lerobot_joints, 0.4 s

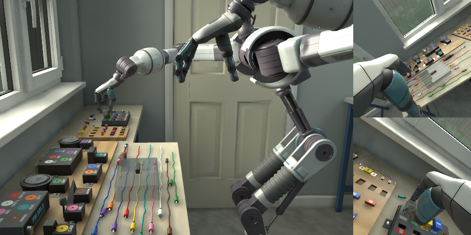R joints 116 51 -93 104 52 -64 64, 818 -207 88, 0 1 -100, 100 -2 0, 9, tips 20 38 153, 24 78 155, 9 56 79. L joints 102 131 -53 128 112 -63 3, 361 582 370, 0 0 -100, -100 0 0, 119, tips 22 14 152, 30 -130 154, 6 -130 154. Torso joints 388. Base. Camera 445 1503 487, 0 -97 -25, -100 0 0
{"right_j1.pos": 115.7, "right_j2.pos": 50.7, "right_j3.pos": -93.1, "right_j4.pos": 103.8, "right_j5.pos": 52.3, "right_j6.pos": -64.0, "right_j7.pos": 64.0, "right_grip.pos": 7, "right_thumb_x.pos": 20.3, "right_thumb_y.pos": 37.9, "right_thumb_z.pos": 152.5, "right_index_x.pos": 23.7, "right_index_y.pos": 78.4, "right_index_z.pos": 154.8, "right_middle_x.pos": 8.5, "right_middle_y.pos": 55.6, "right_middle_z.pos": 79.2, "left_j1.pos": 101.9, "left_j2.pos": 130.9, "left_j3.pos": -53.1, "left_j4.pos": 127.6, "left_j5.pos": 112.2, "left_j6.pos": -62.6, "left_j7.pos": 2.7, "left_grip.pos": 100, "left_thumb_x.pos": 21.5, "left_thumb_y.pos": 13.6, "left_thumb_z.pos": 151.9, "left_index_x.pos": 29.9, "left_index_y.pos": -129.7, "left_index_z.pos": 153.6, "left_middle_x.pos": 5.8, "left_middle_y.pos": -130.2, "left_middle_z.pos": 154.5, "t1.pos": 388.1, "forward.pos": 0.0, "left.pos": 0.0, "turn_left.pos": 0.0}

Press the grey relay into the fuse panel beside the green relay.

{"right_j1.pos": 115.3, "right_j2.pos": 50.9, "right_j3.pos": -93.1, "right_j4.pos": 103.8, "right_j5.pos": 52.0, "right_j6.pos": -63.8, "right_j7.pos": 64.1, "right_grip.pos": 0, "right_thumb_x.pos": 28.3, "right_thumb_y.pos": 85.5, "right_thumb_z.pos": 128.9, "right_index_x.pos": 33.4, "right_index_y.pos": 30.9, "right_index_z.pos": 128.7, "right_middle_x.pos": 8.6, "right_middle_y.pos": 55.6, "right_middle_z.pos": 79.1, "left_j1.pos": 101.8, "left_j2.pos": 130.9, "left_j3.pos": -53.0, "left_j4.pos": 127.6, "left_j5.pos": 112.2, "left_j6.pos": -62.6, "left_j7.pos": 2.8, "left_grip.pos": 100, "left_thumb_x.pos": 21.5, "left_thumb_y.pos": 13.6, "left_thumb_z.pos": 151.9, "left_index_x.pos": 29.9, "left_index_y.pos": -129.7, "left_index_z.pos": 153.6, "left_middle_x.pos": 5.8, "left_middle_y.pos": -130.2, "left_middle_z.pos": 154.5, "t1.pos": 388.0, "forward.pos": 0.0, "left.pos": -0.1, "turn_left.pos": 0.0}
